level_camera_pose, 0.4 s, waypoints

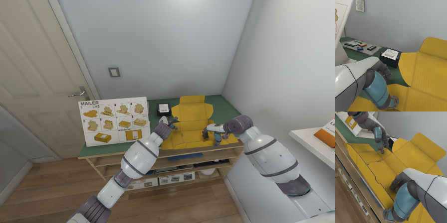R 291 624 471, 3 100 -6, -50 7 86, 63, tips 22 16 153, 30 101 154, 6 99 154. L 37 610 605, 55 73 41, 59 0 -81, 56, tips 21 -20 153, 30 -96 155, 6 -97 154. Base. Camera 1529, 0 62 78, 100 0 0
R573656368503600494450507586063t500500500i500500500m500500500 L509652401555573541559500419056t500500500i500500500m500500500 B500500500

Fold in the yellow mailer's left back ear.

R573657367504600492450509586061i500497500 L518652389557573537554501416057m500501500
